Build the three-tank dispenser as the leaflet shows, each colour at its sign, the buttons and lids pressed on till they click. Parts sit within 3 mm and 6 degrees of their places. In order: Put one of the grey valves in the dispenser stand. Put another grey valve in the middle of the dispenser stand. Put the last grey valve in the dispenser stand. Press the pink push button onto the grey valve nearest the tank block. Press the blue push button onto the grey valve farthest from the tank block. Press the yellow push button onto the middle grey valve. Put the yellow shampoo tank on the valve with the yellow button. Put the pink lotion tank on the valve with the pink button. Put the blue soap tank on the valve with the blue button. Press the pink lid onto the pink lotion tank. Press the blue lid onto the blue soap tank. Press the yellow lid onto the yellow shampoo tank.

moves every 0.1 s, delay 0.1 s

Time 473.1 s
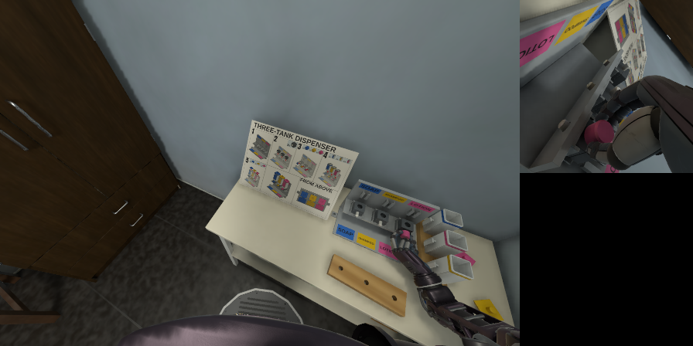C551 R623656304544496590410500544019t513523604i519555605m506555605r491536547l482535543e605596233 E507552

R499499501
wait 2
R500500503t503528489i499487496m499486494r500500501
R501500506t506541476i498479491m498478488l500499501
R502499508t507545471i497476489m498476486
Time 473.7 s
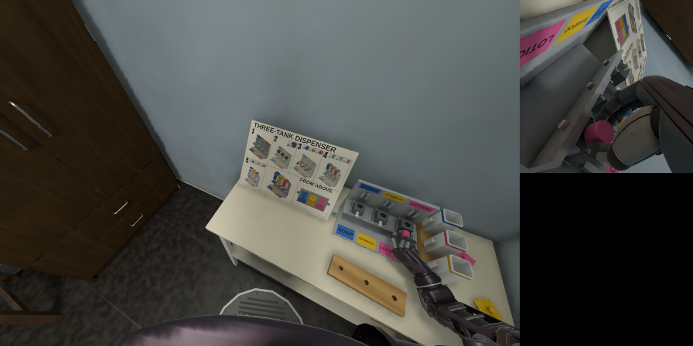C551 R623656304544496590410500544018t513523604i520554605m506554605r492536547l482535543e605596233 E507552

R503499509500501500500t507545471m498475486r500500499
R504500510t507545470i493479490l500500499
R505499512
R505498512t508545469i497477489m499476487
